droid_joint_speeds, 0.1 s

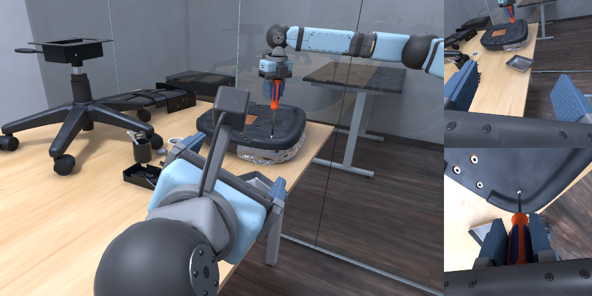R joints 97 54 -94 75 92 -93 -122, 692 -497 235, 1 -2 -100, -61 -79 1, 29. L joints 24 23 -2 127 -86 72 -49, 480 181 319, 21 -97 -7, -91 -17 -38, 94. Torso joints 187. Camera 338 455 492, 45 -79 -42, -86 -50 2

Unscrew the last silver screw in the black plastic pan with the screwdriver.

[0.05, 0.01, 0.04, 0.02, 0.02, -0.07, 0.20, 0.79, -0.01, 0.01, 0.02, 0.02, 0.01, 0.00, 0.00, 0.00, 0.000]
